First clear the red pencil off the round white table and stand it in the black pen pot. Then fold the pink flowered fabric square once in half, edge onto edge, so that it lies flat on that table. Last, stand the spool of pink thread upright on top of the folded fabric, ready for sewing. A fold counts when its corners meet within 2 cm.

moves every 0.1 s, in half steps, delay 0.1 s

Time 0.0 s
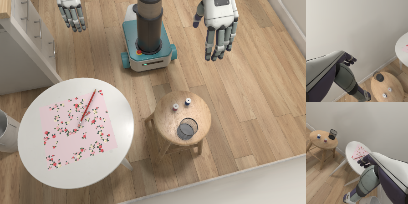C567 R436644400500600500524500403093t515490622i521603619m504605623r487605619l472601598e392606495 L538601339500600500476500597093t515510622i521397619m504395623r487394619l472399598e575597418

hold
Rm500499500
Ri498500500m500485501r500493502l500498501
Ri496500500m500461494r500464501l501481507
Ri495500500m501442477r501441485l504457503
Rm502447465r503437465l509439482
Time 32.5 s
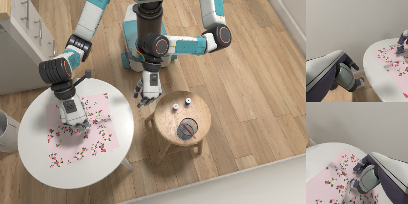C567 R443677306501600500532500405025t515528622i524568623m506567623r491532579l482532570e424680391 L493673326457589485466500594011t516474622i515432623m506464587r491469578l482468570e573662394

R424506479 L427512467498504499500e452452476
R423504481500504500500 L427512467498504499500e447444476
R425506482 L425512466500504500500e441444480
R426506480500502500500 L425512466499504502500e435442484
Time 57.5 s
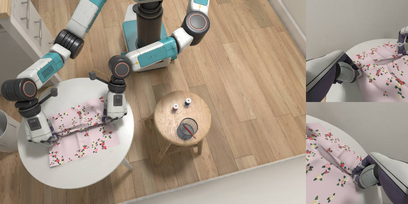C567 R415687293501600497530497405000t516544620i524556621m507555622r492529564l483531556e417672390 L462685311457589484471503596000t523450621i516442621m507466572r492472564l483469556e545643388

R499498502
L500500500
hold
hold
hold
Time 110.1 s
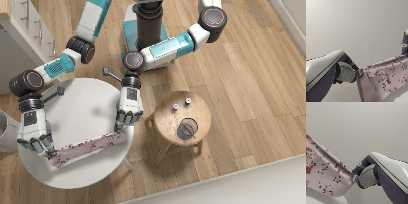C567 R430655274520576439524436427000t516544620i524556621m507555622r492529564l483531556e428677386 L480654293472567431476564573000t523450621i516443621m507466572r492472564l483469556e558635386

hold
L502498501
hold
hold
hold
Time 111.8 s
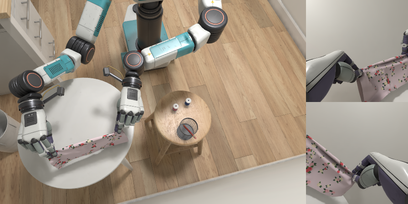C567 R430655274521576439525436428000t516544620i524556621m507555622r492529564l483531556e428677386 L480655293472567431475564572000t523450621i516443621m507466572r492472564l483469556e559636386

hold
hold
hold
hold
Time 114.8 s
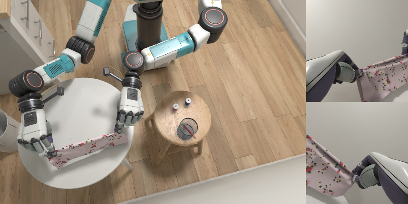C567 R430655274521576439525436428000t516544620i524556621m507555622r492529564l483531556e428677386 L480655293472567431475564572000t523450621i516443621m507466572r492472564l483469556e559636386

R497498501e507500499 L497498501
hold
hold
hold
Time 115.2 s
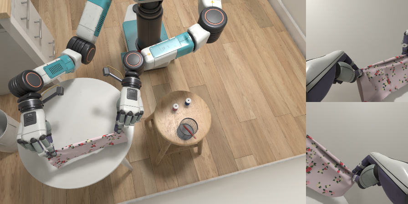C567 R430655274520576439525436428000t516544620i524556621m507555622r492529564l483531556e429677386 L480654293472567431476564572000t523450621i516443621m507466572r492472564l483469556e558636386

hold
hold
hold
hold
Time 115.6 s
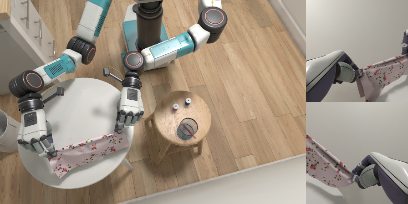C567 R430655274521576439525436428000t516544620i524556621m507555622r492529564l483531556e429677386 L480655293472567431475564572000t523450621i516443621m507466572r492472564l483469556e559636386

hold
R497498503 L497498501
hold
hold
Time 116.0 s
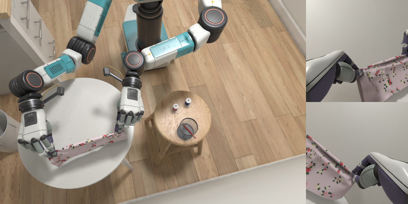C567 R430655274520576439525436428000t516544620i524556621m507555622r492529564l483531556e429677386 L480655293472567431475564572000t523450621i516443621m507466572r492472564l483469556e558636386

hold
hold
R504498500
hold
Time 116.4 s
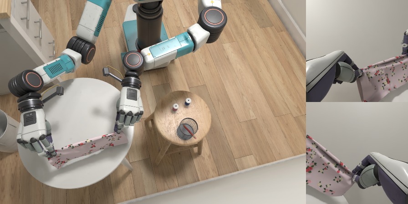C567 R429655274520576439525436428000t516544620i524556621m507555622r492529564l483531556e429677386 L480655293472567431476564573000t523450621i516443621m507466572r492472564l483469556e558636386

R502498501
hold
hold
hold
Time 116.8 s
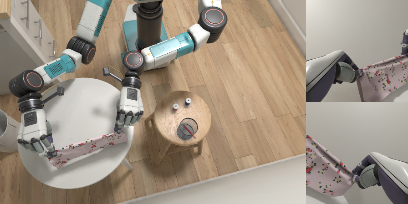C567 R430655274520576439525436428000t516544620i524556621m507555622r492529564l483531556e429677386 L480655293472567431476564573000t523450621i516443621m507466572r492472564l483469556e558636386

hold
hold
hold
R500498500
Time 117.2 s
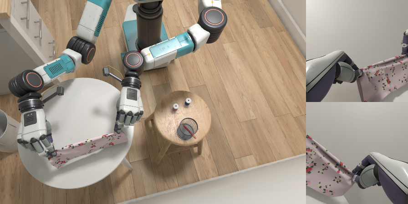C567 R429655274520576439524436428000t516544620i524556621m507555622r492529564l483531556e429677386 L479655293472567431476564573000t523450621i516443621m507466572r492472564l483469556e558636386

R503500499
L502498501
hold
hold
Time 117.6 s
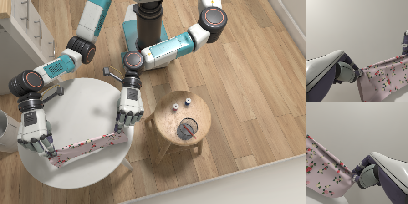C567 R430655274520576439525436428000t516544620i524556621m507555622r492529564l483531556e429677386 L480654293472567431476564572000t523450621i516443621m507466572r492472564l483469556e559636386

hold
R499498502
R497498503 Le500492500
hold
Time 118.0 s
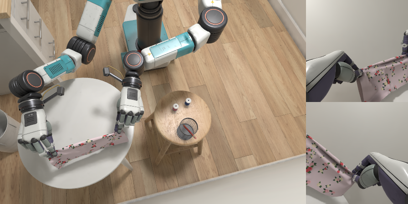C567 R430655274520576439525436428000t516544620i524556621m507555622r492529564l483531556e429677386 L480655293472567431475564573000t523450621i516443621m507466572r492472564l483469556e559636386

hold
R500498500
hold
hold
hold
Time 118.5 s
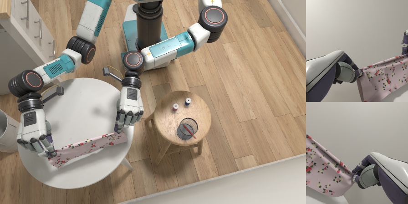C567 R430655274520576439525436428000t516544620i524556621m507555622r492529564l483531556e429677386 L480655293472567431476564573000t523450621i516443621m507466572r492472564l483469556e558635386

hold
L500498500
R502500501
R499500502 L497500501
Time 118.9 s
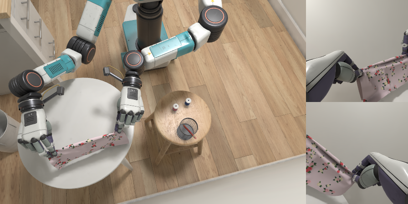C567 R430655274521576439525436428000t516544620i524556621m507555622r492529564l483531556e429677386 L480654293472567431475564572000t523450621i516443621m507466572r492472564l483469556e559635386

hold
hold
R500498500
hold
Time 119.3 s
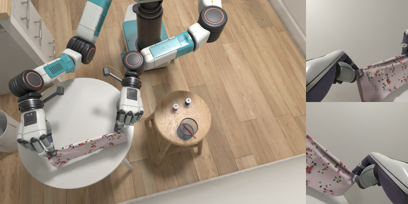C567 R430655274520576439525436428000t516544620i524556621m507555622r492529564l483531556e429677386 L480655293472567431476564573000t523450621i516443621m507466572r492472564l483469556e558635386

hold
R502498501 L502498501
hold
hold
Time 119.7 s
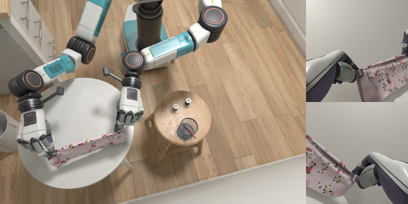C567 R430655274520576439525436428000t516544620i524556621m507555622r492529564l483531556e429677386 L480655293472567431476564573000t523450621i516443621m507466572r492472564l483469556e558635386

hold
hold
hold
hold
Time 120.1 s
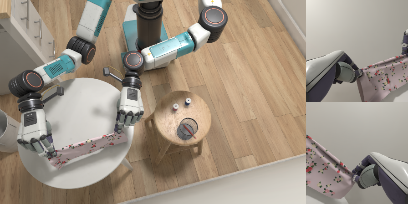C567 R430655274520576439525436428000t516544620i524556621m507555622r492529564l483531556e429677386 L480655293472567431476564573000t523450621i516443621m507466572r492472564l483469556e559635386

hold
hold
hold
L503498499500500500500
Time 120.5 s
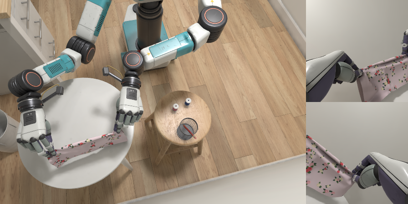C567 R429655274520576439524436428000t516544620i524556621m507555622r492529564l483531556e429677386 L479655293472567431476564573000t523450621i516443621m507466572r492472564l483469556e558635386

hold
hold
hold
hold
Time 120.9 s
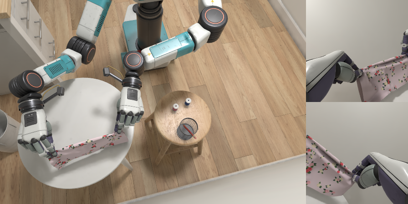C567 R430655274521576439525436428000t516544620i524556621m507555622r492529564l483531556e429677386 L480655293472567431476564573000t523450621i516443621m507466572r492472564l483469556e559635386

R497498503
hold
hold
hold
hold
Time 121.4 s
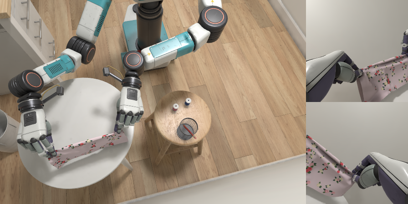C567 R430655274520576439525436428000t516544620i524556621m507555622r492529564l483531556e429677386 L480655293472567431476564573000t523450621i516443621m507466572r492472564l483469556e558635386

hold
hold
hold
hold
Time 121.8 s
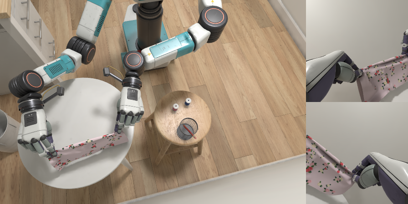C567 R430655274521576439525436428000t516544620i524556621m507555622r492529564l483531556e429677386 L480655293472567431476564573000t523450621i516443621m507466572r492472564l483469556e559635386

R497500501
L497498501
hold
hold
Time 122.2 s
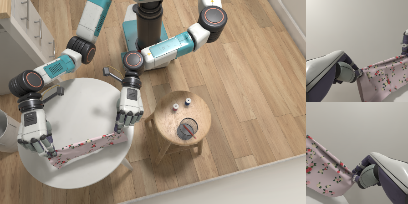C567 R430655274520576439525436428000t516544620i524556621m507555622r492529564l483531556e429677386 L480655293472567431476564573000t523450621i516443621m507466572r492472564l483469556e558635386

hold
hold
L504498502
hold
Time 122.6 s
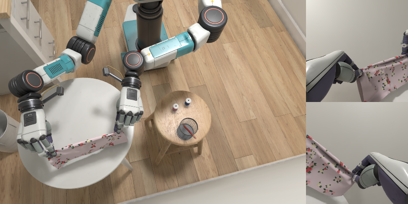C567 R430655274520576439525436428000t516544620i524556621m507555622r492529564l483531556e429677386 L480655293472567431476564573000t523450621i516443621m507466572r492472564l483469556e558635386

hold
hold
hold
hold
